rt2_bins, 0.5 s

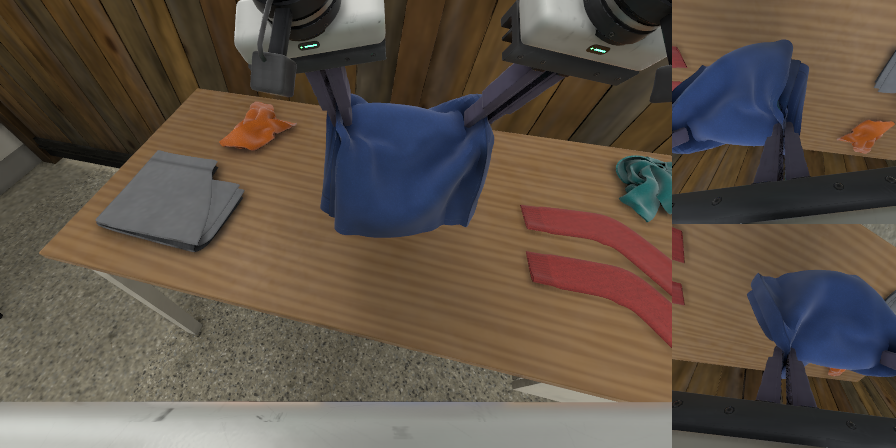R 492 -196 1115, 43 18 -88, -2 98 20, 7. L 497 -7 1115, 42 -20 -88, 8 98 -19, 4. Base. Head 0 55. Camera 143 0 1352, 58 0 -81, 0 -100 0

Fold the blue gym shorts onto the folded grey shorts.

0 128 128 128 128 128 128 246 128 128 128 128 128 128 251 57 123 158 128 128
